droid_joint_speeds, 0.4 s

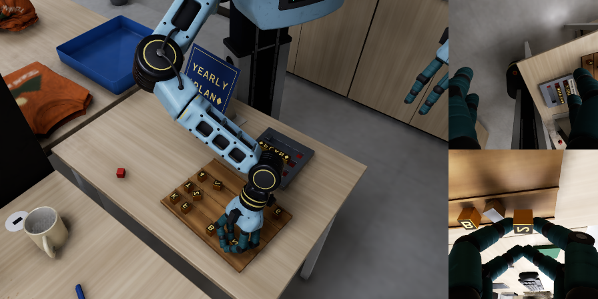R joints 62 59 -95 89 -129 72 -147, 466 -423 57, 8 -41 -91, 98 19 0, 16, tips 19 -16 130, 19 16 131, -19 5 127, -19 -6 127. L joints 93 16 -78 77 -90 103 -29, 511 37 360, 0 0 -100, 0 -100 0, 112, tips 19 66 131, 19 -66 131, -19 -66 131, -19 66 131. Torso joints 746. Base. Camera 811 -626 836, -59 32 -75, 47 88 0

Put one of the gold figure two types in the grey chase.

[-0.12, -0.04, 0.07, 0.59, 0.05, 0.57, 1.25, 0.99, 0.000, 0.000, 0.000, 0.000, 0.000, 0.000, 0.000, 0.000, 0.000, 0.000, 0.000, 0.000, 0.00, 0.00, 0.00, 0.00, 0.00, 0.00, 0.00, 0.00, 0.000, 0.000, 0.000, 0.000, 0.000, 0.000, 0.000, 0.000, 0.000, 0.000, 0.000, 0.000, 0.000, 0.000, 0.000, 0.000]
